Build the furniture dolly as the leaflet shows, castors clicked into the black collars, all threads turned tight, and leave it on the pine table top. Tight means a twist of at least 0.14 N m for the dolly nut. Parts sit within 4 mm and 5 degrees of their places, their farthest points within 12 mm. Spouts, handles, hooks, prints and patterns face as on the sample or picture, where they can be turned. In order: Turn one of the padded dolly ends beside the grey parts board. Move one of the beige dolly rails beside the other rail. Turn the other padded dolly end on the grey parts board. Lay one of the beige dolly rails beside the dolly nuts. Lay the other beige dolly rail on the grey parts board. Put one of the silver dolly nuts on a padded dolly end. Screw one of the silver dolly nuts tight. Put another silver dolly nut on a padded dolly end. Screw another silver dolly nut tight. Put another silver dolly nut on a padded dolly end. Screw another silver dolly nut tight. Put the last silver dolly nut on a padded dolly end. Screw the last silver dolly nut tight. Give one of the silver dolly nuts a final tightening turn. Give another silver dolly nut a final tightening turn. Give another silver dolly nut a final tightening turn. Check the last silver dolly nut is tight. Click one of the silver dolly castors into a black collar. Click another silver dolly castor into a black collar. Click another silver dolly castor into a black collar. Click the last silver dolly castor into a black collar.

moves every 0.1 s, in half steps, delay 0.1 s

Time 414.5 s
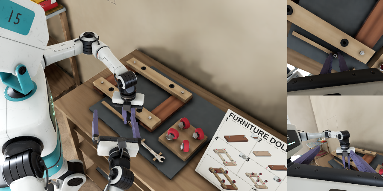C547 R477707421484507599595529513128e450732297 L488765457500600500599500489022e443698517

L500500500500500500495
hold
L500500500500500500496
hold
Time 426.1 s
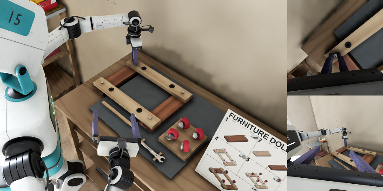C547 R477707421484507599595530513128e451732297 L492758556500600499534500406021e420692537

L500500500500394500500
L500500500502394501500
L500500500502394501500
L500500500500394500500
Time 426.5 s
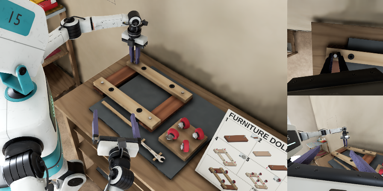C547 R477707421484507599595529513128e451732297 L492758556500600500591500459021e420692537

L500500500500392500500
L500500500500392500500
L501500498500394500500
L498500499500394500500
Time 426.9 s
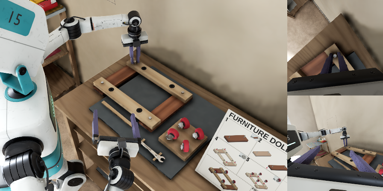C547 R477707421484507599595529513128e451732297 L493758556500600500593500538021e420693537

L500500500500400500500
L500500500500438500500
L500500500500478500500
hold
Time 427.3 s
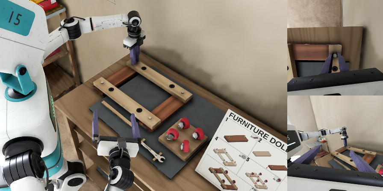C547 R477707421484507599595529513128e451732297 L492758556500600500557500582021e420693537

L500500500500500500495
hold
hold
hold
L500500500500500500495
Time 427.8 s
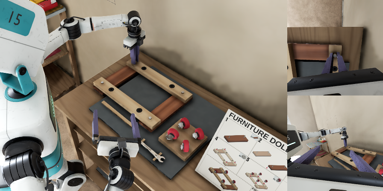C547 R477707421484507599595529513128e451732297 L492758556500600500557500582016e420693537

hold
L500500500500500500496
hold
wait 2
L500500500500546500500
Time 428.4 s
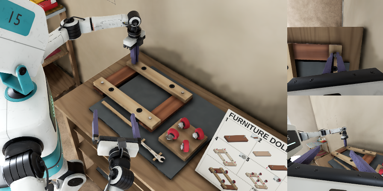C547 R477707421484507599595529513128e451732297 L492758556500600500557500582012e420693537

L500500500500590500500
L500500500500606500500
L500500500500606500500
L500500500500608500500
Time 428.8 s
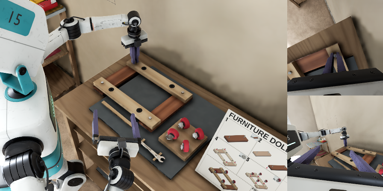C547 R477707421484507599595529513128e451732297 L492758556500600500591500542012e419693537

L500500500499608502500
L500500500499606502500
L500500500500606500500
L499500502500608500500
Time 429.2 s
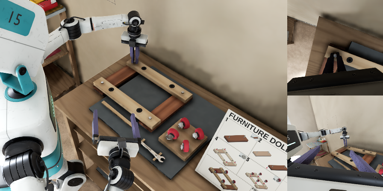C547 R477707421484507599595529513128e451732297 L492758556500600500593500464012e420693537

L499500502500608500500
L499500502500606500500
L499500502500606500500
L499500502502608501500e500492500
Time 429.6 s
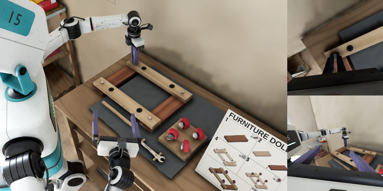C547 R477707421484507599595529513128e451732297 L492758556500600499538499408012e420693537

L499500502502608501500
L499500502500606500500
L499500502500606500500
L499500502502608501500
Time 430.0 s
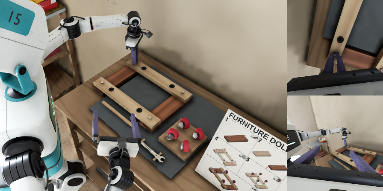C547 R477707421484507599595529513128e451732297 L492758556501600500460500408012e419692537

L499500502502608501500
L499500502499608502500
L499500502499606502500
L499500502500606500500
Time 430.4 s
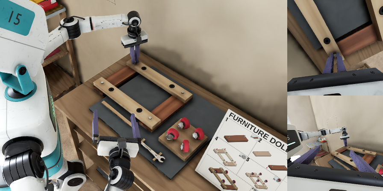C547 R477707421484507599595530513128e451732297 L492758556500600500406500466012e420692537

L499500502502608501500
L499500502502608501500
L499500502500606500500
L499500502500606500500
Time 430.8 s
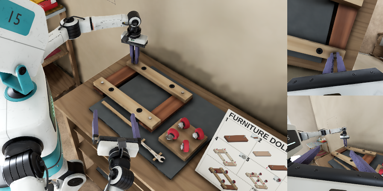C547 R477707421484507599595529513128e451732297 L492758556500600500411500545012e419692537

L499500502502600501510
L499500502502564501509
hold
hold
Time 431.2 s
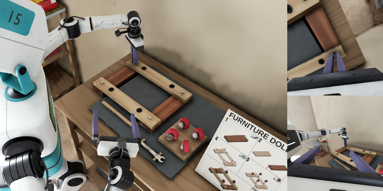C547 R477707421484507599595529513128e451732297 L492758556501600500458501591012e419692537

L501500498499492502500
L503500499499456502500
L503500499500416500500
L500500500500396500500
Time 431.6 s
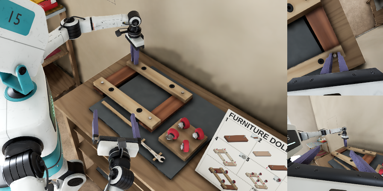C547 R477707421484507599595529513128e451732297 L492758556500600500447500585021e420692537

L498500499500392500500
L498500499500394500500e501494503
L500500500500394500500
L502500501500392500500
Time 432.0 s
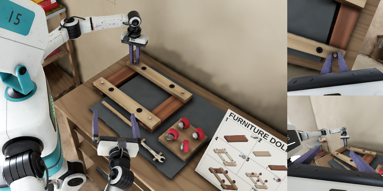C547 R477707421484507599595530513128e451732297 L492758556500600500402500522021e420692537

L500500500500392500500
L500500500500394500500
L500500500500394500500
L500500500500394500500
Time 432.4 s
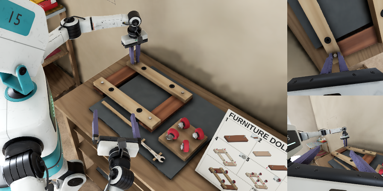C547 R477707421484507599595529513128e451732297 L492758556500600500417500444021e420692537

L500500500500394500500
L500500500500392500500
L500500500500392500500
L500500500500394500500
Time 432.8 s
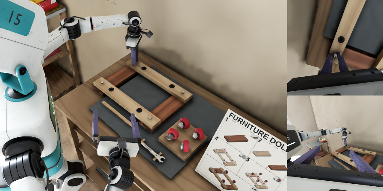C547 R477707421484507599595529513128e451732297 L492758556500600500483500402021e420692537

L500500500500394500500
L500500500500394500500
L500500500500394500500
L500500500500392500500
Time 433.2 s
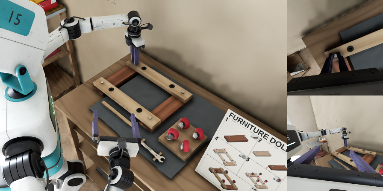C547 R477707421484507599595529513128e451732297 L492758556500600500559500419021e420693537

L500500500500392500500e497494501
L500500500500394500500
L500500500500394500500
L500502500499392502500
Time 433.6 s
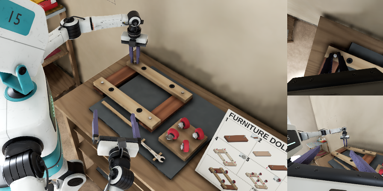C547 R477707421484507599595529513128e451732297 L492758556500600500599499486021e419692537

L500500500499392502500
L501500498500394500500
L498500499500402500500
L500500500500438500500
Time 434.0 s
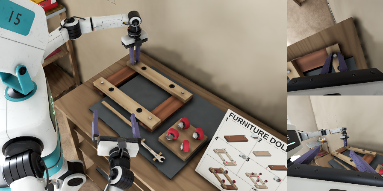C547 R477707421484507599595530513128e451732297 L493758556500600500578500562021e420693537

L500500500500478500500
hold
L500500500500500500495
L500500500
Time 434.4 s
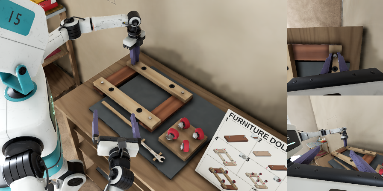C547 R477707421484507599595529513128e451732297 L492758556500600500558500581021e420693537

hold
L500500500500500500495
hold
L500500500500500500496
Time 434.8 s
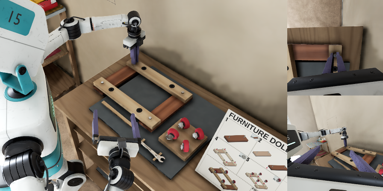C547 R477707421484507599595529513128e451732297 L492758556500600500558500581012e420693537

hold
hold
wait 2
L500500500500546500500
L500500500500590500500
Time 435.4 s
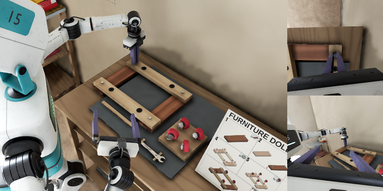C547 R477707421484507599595529513128e451732297 L492758556500600500561500579012e419693537

L500500500500606500500
L500500500500606500500
L500500500500606500500
L500500500500606500500
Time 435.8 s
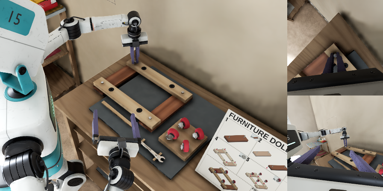C547 R477707421484507599595529513128e451732297 L492758556500600500599500512012e419693537

L500500500500606500500
L500500500500608500500
L500500500502608501500
L499500502502606501500
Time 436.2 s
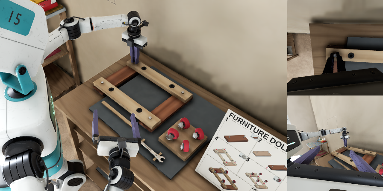C547 R477707421484507599595529513128e451732297 L492758556501600500577499437012e419693537

L499500502499606502500
L499500502499606502500
L500500500500606500500
L500500500500608500500
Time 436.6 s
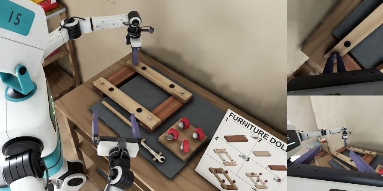C547 R477707421484507599595529513128e451732297 L492758556500600500508500400012e420693537

L499500502500608500500
L499500502500606500500
L499500502500606500500
L499500502502606501500
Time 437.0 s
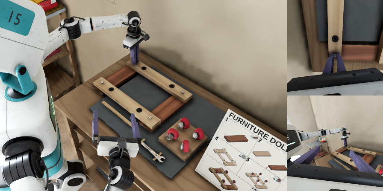C547 R477707421484507599595529513128e451732297 L492758556500600499434500425012e420693537

L499500502502606501500e502490501
L499500502500608500500
L499500502499608502500
L499500502499606502500
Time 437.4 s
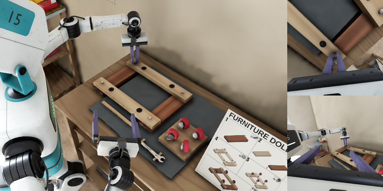C547 R477707421484507599595530513128e451732297 L492758556501600500400501496012e419692537

L499500502500606500500
L499500502500606500500
L499500502502606501500
L499500502502600501510
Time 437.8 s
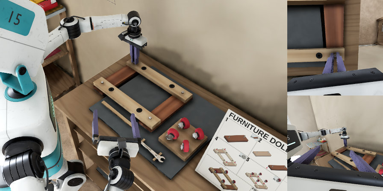C547 R477707421484507599595529513128e451732297 L492758556500600499428501569012e419692537

L500500500500562500509
L500500500500522500500
hold
hold
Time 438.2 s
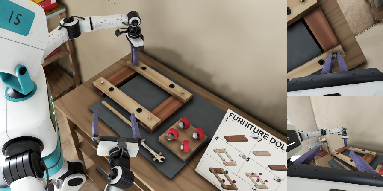C547 R477707421484507599595529513128e451732297 L492758556501600500459501591021e419692537

hold
L500500500500492500500
L500500500500456500500
L500500500500416500500
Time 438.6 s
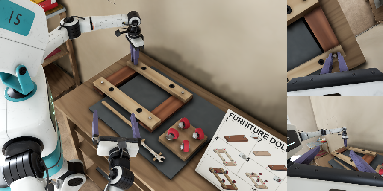C547 R477707421484507599595529513128e451732297 L492758556500600500453500588021e419692537

L500500500500396500500
L500500500500394500500
L500500500500394500500
L500500500500392500500
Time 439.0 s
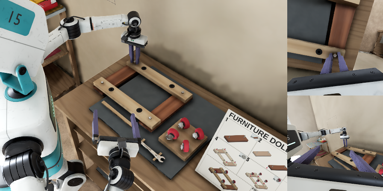C547 R477707421484507599595529513128e451732297 L492758556500600500405500531021e419692537

L500500500500392500500
L500500500500394500500
L500500500500394500500
L500500500498394499500e502496501
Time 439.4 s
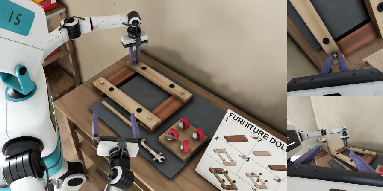C547 R477707421484507599595529513128e451732297 L492758556500600500412500453021e420693537

L500500500498392499500
L500500500500392500500
L500500500500394500500
L501500498500394500500
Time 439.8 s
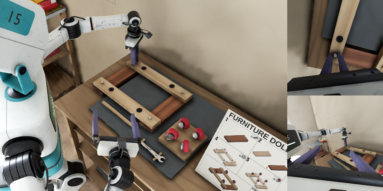C547 R477707421484507599595529513128e451732297 L492758556500600500473500404021e420692537

L500500500500394500500
L500500500500394500500
L500500500500392500500
L500500500500392500500
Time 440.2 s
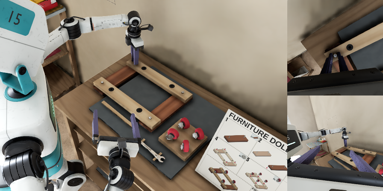C547 R477707421484507599595530513128e451732297 L492758556500600500551500414021e420693537

L500500500500394500500
L500500500500394500500
L500500500500392500500
L500500500499392502500e501494498
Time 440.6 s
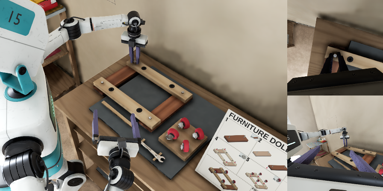C547 R477707421484507599595529513128e451732297 L492758556500600500597499477021e419693537

L500500500499394502500
L500500500500394500500
L500500500500394500500
L500500500500400500500
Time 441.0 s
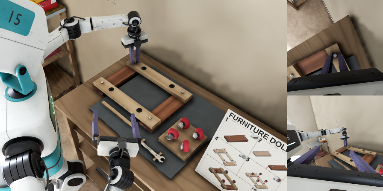C547 R477707421484507599595530513128e451732297 L492758556500600500584500554021e420693537

L500500500500438500500
L500500500500478500500
hold
L500500500500500500495
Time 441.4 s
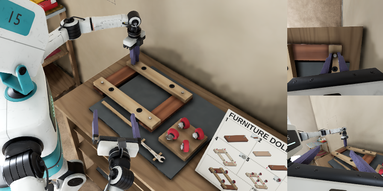C547 R477707421484507599595529513128e451732297 L492758556500600500558500582021e420693537

hold
hold
hold
L500500500500500500495
hold
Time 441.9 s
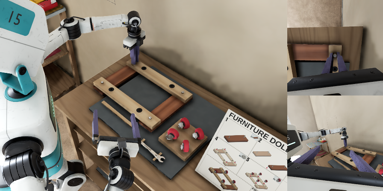C547 R477707421484507599595529513128e451732297 L492758556500600500558500582012e420693537

L500500500500500500496
hold
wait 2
L500500500500546500500
L500500500500590500500
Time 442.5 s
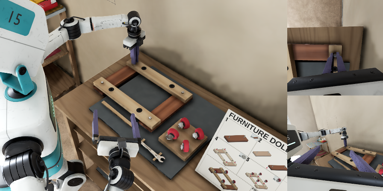C547 R477707421484507599595529513128e451732297 L492758556500600500558500582012e419693537

L500500500500606500500
L500500500500606500500
L500500500500606500500
L500500500500606500500
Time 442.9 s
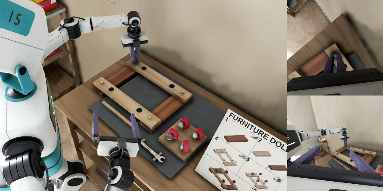C547 R477707421484507599595529513128e451732297 L492758556500600500598500522012e419693537

L500500500500608500500
L500500500500608500500
L500500500502606501500
L500500500502606501500
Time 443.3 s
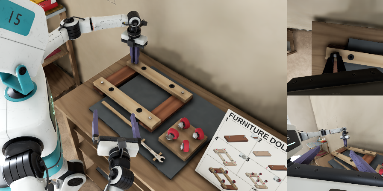C547 R477707421484507599595529513128e451732297 L492758556501600500583499445012e419693537

L500500500499606502500
L500500500499606502500
L500500500500608500500
L500500500500608500500
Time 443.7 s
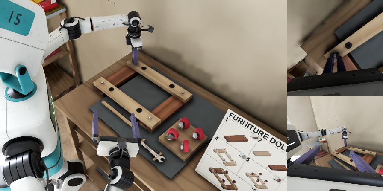C547 R477707421484507599595530513128e451732297 L492758556500600500519500402012e420693537

L499500502500606500500
L499500502500606500500
L499500502500608500500
L499500502500608500500e502490501
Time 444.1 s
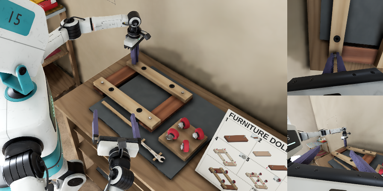C547 R477707421484507599595529513128e451732297 L492758556500600500442500419012e420693537

L499500502500606500500
L499500502502606501500
L499500502502606501500
L499500502500606500500
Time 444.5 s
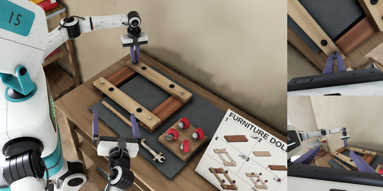C547 R477707421484507599595530513128e451732297 L492758556500600500401500486012e419692537

L499500502499606502500
L499500502501608503500
L499500502502608501500
L500500500500600500510
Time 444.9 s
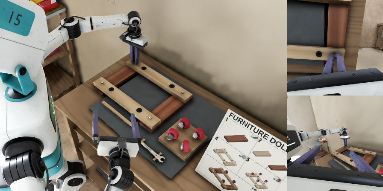C547 R477707421484507599595529513128e451732297 L492759556500600499421500562012e420692537

L500500500500562500509
hold
hold
hold
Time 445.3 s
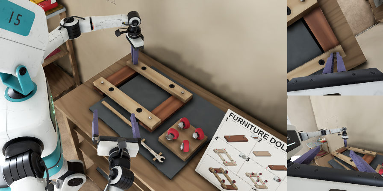C547 R477707421484507599595529513128e451732297 L492759556500600499458501591012e419692537

hold
hold
hold
L500500500500494500500
L500500500500456500500
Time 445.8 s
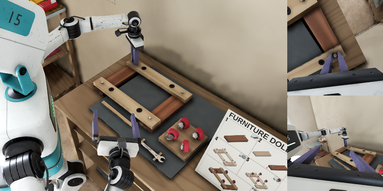C547 R477707421484507599595529513128e451732297 L492759556500600500458500591021e420692537

L500500500500416500500
L500500500500398500500
L500500500500394500500
L500500500500392500500
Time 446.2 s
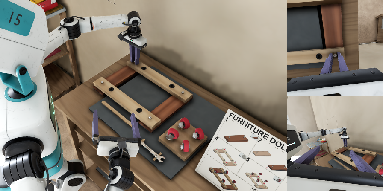C547 R477707421484507599595530513128e451732297 L492759556500600500419500558021e419692537

L500500500500392500500
L500500500500394500500
L500500500500394500500
L500500500500392500500
